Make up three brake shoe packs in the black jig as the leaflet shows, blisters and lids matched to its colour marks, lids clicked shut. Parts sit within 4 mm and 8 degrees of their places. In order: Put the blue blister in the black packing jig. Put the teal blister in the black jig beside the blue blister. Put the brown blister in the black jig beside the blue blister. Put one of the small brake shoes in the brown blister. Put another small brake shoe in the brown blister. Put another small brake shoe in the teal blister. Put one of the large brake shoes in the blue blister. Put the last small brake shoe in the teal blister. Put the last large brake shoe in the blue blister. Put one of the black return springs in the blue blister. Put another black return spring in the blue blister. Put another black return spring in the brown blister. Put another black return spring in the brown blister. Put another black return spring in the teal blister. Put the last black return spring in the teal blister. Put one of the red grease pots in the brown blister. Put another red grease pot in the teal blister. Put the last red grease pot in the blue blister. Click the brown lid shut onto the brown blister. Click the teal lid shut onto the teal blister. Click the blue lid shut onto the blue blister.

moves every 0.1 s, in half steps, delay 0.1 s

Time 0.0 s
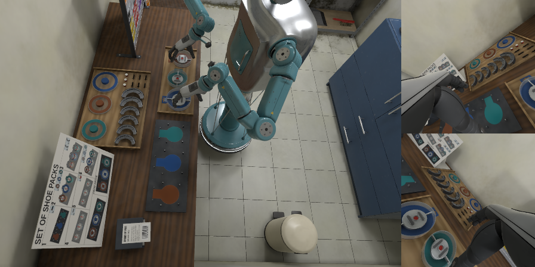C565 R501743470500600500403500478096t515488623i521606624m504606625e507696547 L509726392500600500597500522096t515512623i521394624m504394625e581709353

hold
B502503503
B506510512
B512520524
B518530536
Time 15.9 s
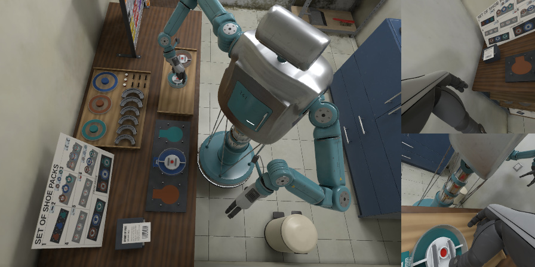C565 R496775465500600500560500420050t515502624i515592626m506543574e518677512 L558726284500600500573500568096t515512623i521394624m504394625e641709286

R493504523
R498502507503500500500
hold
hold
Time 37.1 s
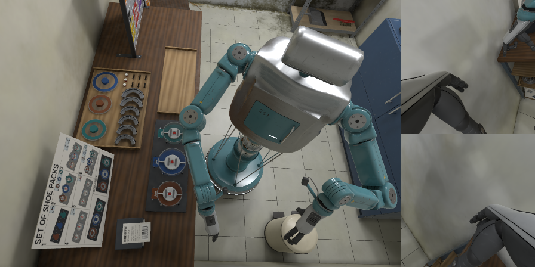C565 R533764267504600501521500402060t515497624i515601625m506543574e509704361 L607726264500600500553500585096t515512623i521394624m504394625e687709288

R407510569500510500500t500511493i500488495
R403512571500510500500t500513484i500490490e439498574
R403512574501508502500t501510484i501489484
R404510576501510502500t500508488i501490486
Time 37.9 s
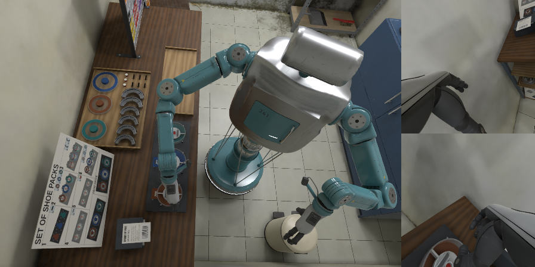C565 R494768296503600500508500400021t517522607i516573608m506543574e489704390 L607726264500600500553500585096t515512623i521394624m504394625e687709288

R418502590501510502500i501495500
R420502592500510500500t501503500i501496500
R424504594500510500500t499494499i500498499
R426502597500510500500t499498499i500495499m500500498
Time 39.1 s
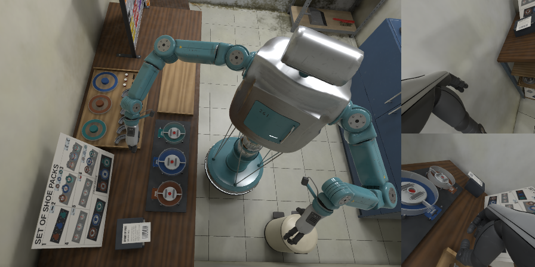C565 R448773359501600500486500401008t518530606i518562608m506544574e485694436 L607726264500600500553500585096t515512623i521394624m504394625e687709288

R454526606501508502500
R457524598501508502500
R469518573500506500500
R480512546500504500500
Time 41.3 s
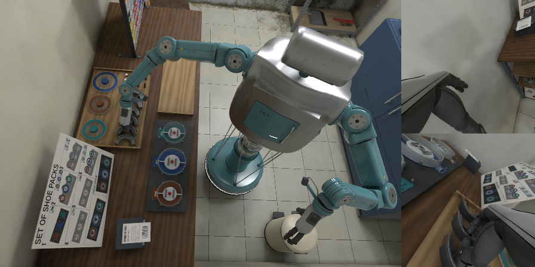C565 R435789389500600500476500403001t518535607i518559608m506543574e487698440 L607726264500600500553500585096t515512623i521394624m504394625e687709288

Rt500497499i501495500
Ri501495500
Ri500498500
Rt500505498i500497498m500500499
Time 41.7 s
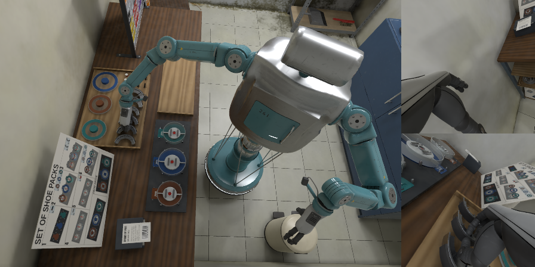C565 R434789389500600500476500403001t518533606i519554607m506543574e487698440 L607726264500600500553500585096t515512623i521394624m504394625e687709288

Rt501510496i501494496m500500497
Rt502513494i502491494
Rm500500497
Rt501512494i502489494m500500497
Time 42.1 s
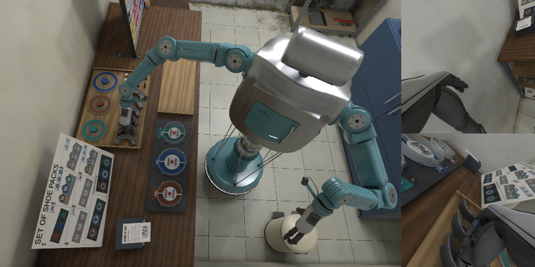C565 R435789389500600500476500403000t518535606i519553607m506543572e487698440 L607726264500600500553500585096t515512623i521394624m504394625e687709288

Rm500500497
Rm500500497
Rt501512494i502489493m500500497
hold
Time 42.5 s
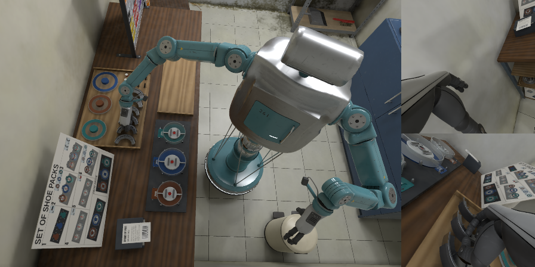C565 R434789389500600500476500403000t518535606i520553607m506543568e487698440 L607726264500600500553500585096t515512623i521394624m504394625e687709288

R500500500m500500497
R500484500
R500462497m500500497
R502430486
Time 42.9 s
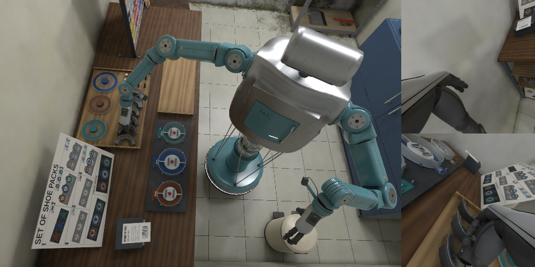C565 R435786389500600500476500403000t517535606i519553608m506543565e487697441 L607726264500600500553500585096t515512623i521394624m504394625e687709288

R505412468
R514432430497502500500m500501499
R522464396494500499500
R528484378494500499500
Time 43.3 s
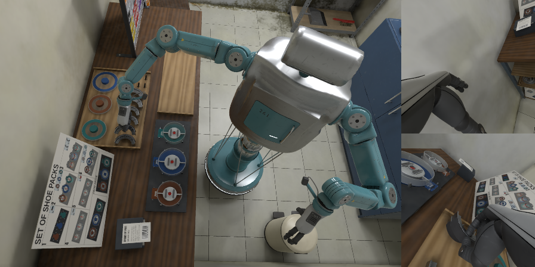C565 R437772379500600499476499403000t517535606i519553608m506544563e487689444 L608726264500600500553500585096t515512623i521394624m504394625e687709288

R533488377496500501500
R544490381494500502500
R553492384493500501500
R564496391494500499500
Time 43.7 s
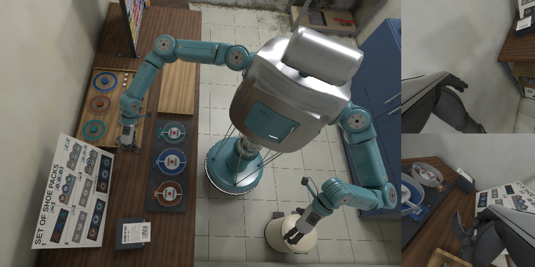C565 R445770353500600495476495403000t517535606i519553608m507544563e485694435 L607726264500600500553500585096t515512623i521394624m504394625e687709288

R570498396494502499500
R580502404493502501500
R590504411
R598510420496500501500
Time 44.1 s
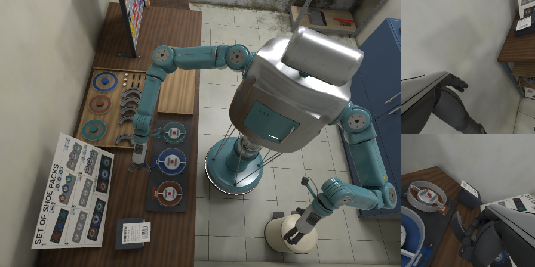C565 R462770331500600491476491403000t517535606i519553608m507544563e484698425 L607726264500600500553500585096t515512623i521394624m504394625e687709288

R601514428493500501500
R602518435
R595516443496500501500e515540458
R573512457496500501500e514530466
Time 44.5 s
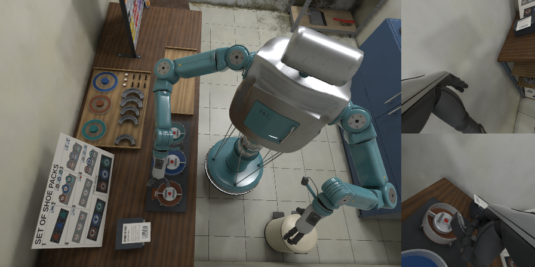C565 R484773316500599488476488404000t517535606i519553608m507544563e486707416 L607726264500600500553500585096t515512623i521394624m504394625e687709288

R547508473
R521504488
hold
R500500500
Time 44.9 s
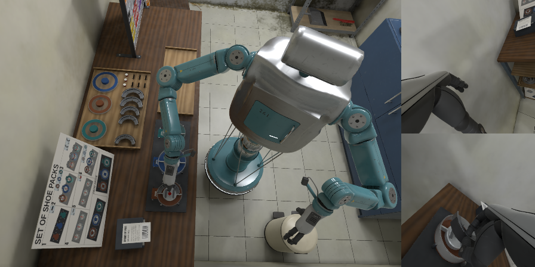C565 R492774311499599486476487404000t517535606i519553608m507544563e488712410 L607726264500600500553500585096t515512623i521394624m504394625e687709288

hold
R500502500497500500500
R504514505490502503500
R506526508484502505500
R507536505484502505500
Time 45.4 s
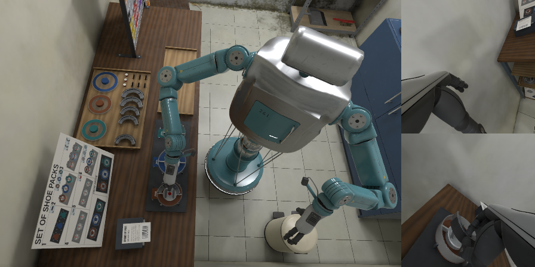C565 R493777311498598480475480405000t517535606i519553608m507544563e490715413 L607726264500600500553500585096t515512623i521394624m504394625e687709288

R501538502488500502500
R501526504496500501500
R500510510503500500500
R501502514510500500500
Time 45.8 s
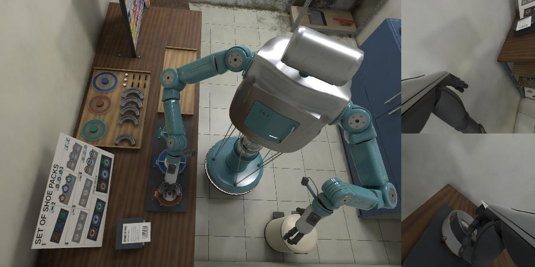C565 R493783312497597475475475406000t517535606i519553608m507544563e492719415 L607726264500600500553500585096t515512623i521394624m504394625e687709288

R500500513517500499500
R500504503527500499500
R501508494534500498500
R501504494524500499500
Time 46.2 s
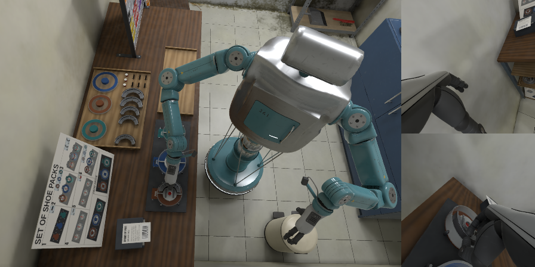C565 R493784314497600494475494403000t517535606i519553608m507544563e490715409 L607726264500600500553500585096t515512623i521394624m504394625e687709288

R500500497
hold
hold
Rt501509496i502491494
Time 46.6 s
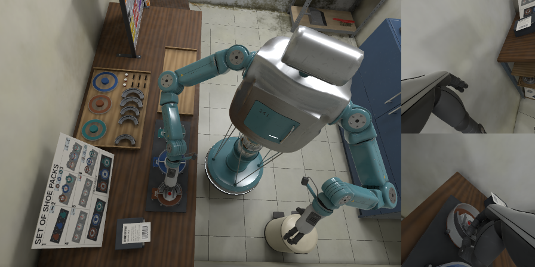C565 R493784314498600498475498403000t517535606i519553608m507544563e490715407 L607726264500600500553500585096t515512623i521394624m504394625e687709288

Rt501503499i501497498
Rt500499500i500501500
Rt500498500
Rt500497500i500502500
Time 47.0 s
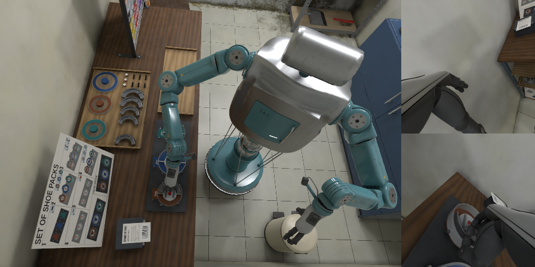C565 R493784314498600498475498403000t517535606i519554608m506544563e490715407 L607726264500600500553500585096t515512623i521394624m504394625e687709288

Rt500497500i500502500
Rt500496501i499507500m500499505
Rt500499500i499507500m500498507
Rm500499509
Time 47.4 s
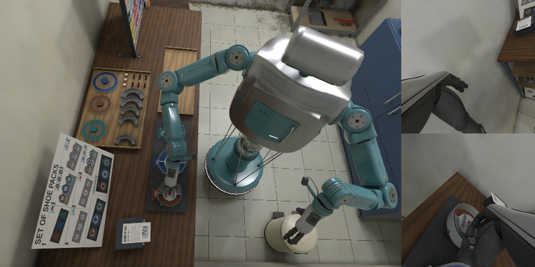C565 R493784314498600498475498403006t517531607i518560608m507543567e490715407 L607726264500600500553500585096t515512623i521394624m504394625e687709288

hold
Rm500501504
hold
hold
R500484500m500500501
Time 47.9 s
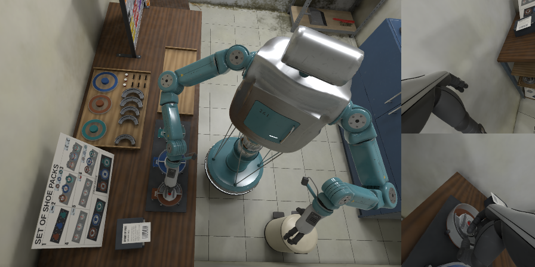C565 R493784314498600498475498403006t517532606i518562608m507543573e490715407 L607726264500600500553500585096t515512623i521394624m504394625e687709288

R498466504500502500500t500499500
R490448516500510500500
R479442532502524499500e482470529
R463456553502546499500e487474541
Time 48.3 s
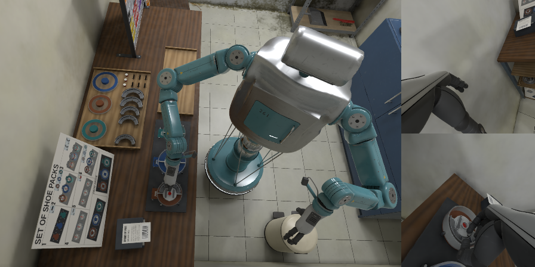C565 R492778315498600498472498404007t517531606i518562608m507543574e488712409 L607726264500600500553500585096t515512623i521394624m504394625e687709288

R449476574502566499500
R443486583500574500500
R442490584500576500500
R440492588502576499500
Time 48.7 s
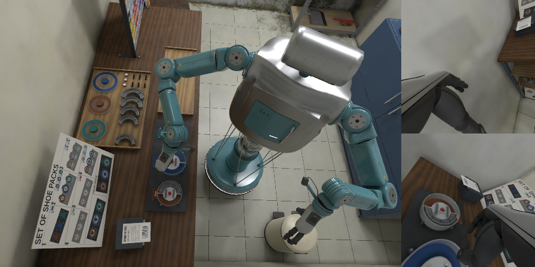C565 R482771329498600499434498425007t517531606i518562608m507543574e486708419 L607726264500600500553500585096t515512623i521394624m504394625e687709288

R438494590502576499500
R438496590500576500500
R440496591502576499500e497484522
R440498591502576499500e498484517
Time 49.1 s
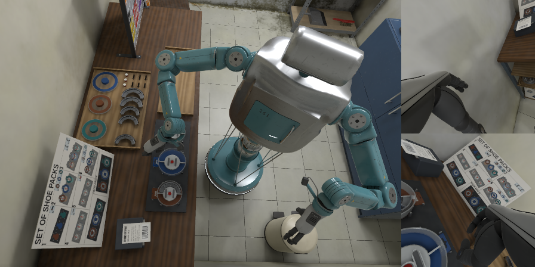C565 R469769348499600500404499472007t517531606i518562608m507543574e486705427 L607726264500600500553500585096t515512623i521394624m504394625e687709288

R440502588503576500500e498488514
R438504590503576500500
R438506590500576500500
R438512590500576500500
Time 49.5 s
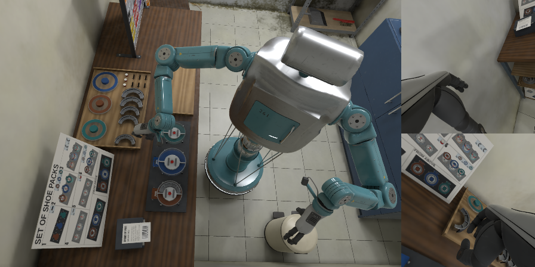C565 R456769367500600501404499528007t517531606i518562608m507543574e486702431 L607726264500600500553500585096t515512623i521394624m504394625e687709288

R440518588500576500500
R441524587500576500500
R443530586500574500500
R443532583501572502500
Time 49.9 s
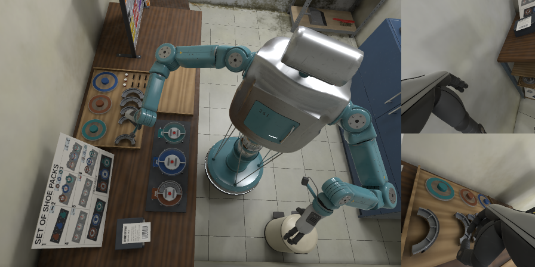C565 R443772386500600500435500576007t517531606i518562608m507543574e486703432 L607726264500600500553500585096t515512623i521394624m504394625e687709288

R447530578501566502500
R462522558501548502500
R477514536500530500500
R490506516500514500500
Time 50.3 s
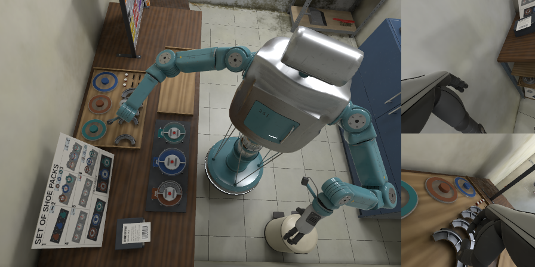C565 R431779403501600500479500598007t517531606i518562608m507543574e487707425 L607726264500600500553500585096t515512623i521394624m504394625e687709288

hold
hold
hold
hold
R500518500
